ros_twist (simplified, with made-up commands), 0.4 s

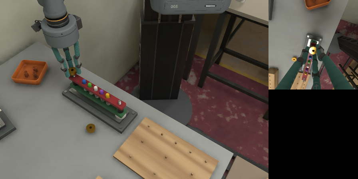R 336 -391 124, 0 0 -100, -94 -34 0, 30. Base. Camera 940 -192 737, -64 2 -77, 3 100 0

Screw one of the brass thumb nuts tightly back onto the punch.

twist: {linear: {x: 0.000, y: -0.001, z: -0.007}, angular: {x: 0.00, y: 0.00, z: 0.00}}
gripper: {position: 0.021}
cmd_vel: {linear: {x: 0.000, y: 0.000}, angular: {z: 0.000}}
